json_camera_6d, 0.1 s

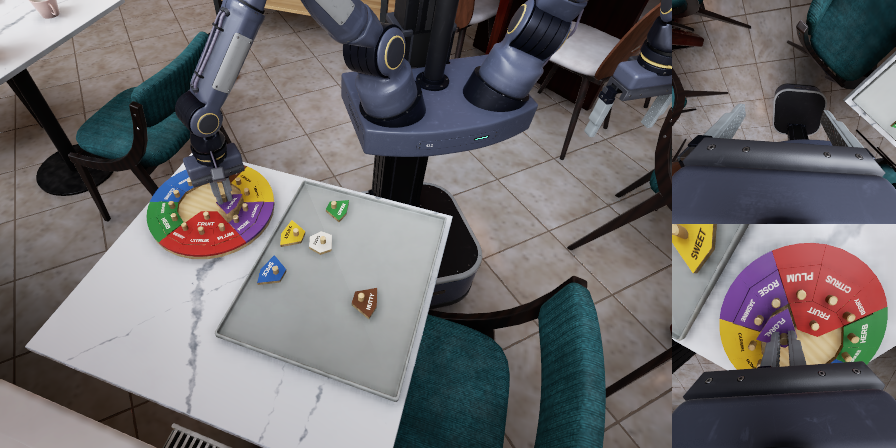R -253 -62 985, 1 64 77, -89 36 -29, 11. L 527 -185 810, 0 64 77, -98 17 -14, 110. Base. Camera 1532, 0 -64 -77
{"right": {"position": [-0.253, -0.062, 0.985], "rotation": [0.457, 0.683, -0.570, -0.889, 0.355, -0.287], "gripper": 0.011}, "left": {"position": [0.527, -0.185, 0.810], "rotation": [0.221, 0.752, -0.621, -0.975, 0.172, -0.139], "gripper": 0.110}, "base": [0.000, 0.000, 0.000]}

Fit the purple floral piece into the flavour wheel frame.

{"right": {"position": [-0.255, -0.055, 0.995], "rotation": [0.456, 0.684, -0.569, -0.890, 0.353, -0.290], "gripper": 0.008}, "left": {"position": [0.527, -0.184, 0.810], "rotation": [0.221, 0.751, -0.622, -0.975, 0.172, -0.138], "gripper": 0.110}, "base": [0.000, 0.000, 0.000]}
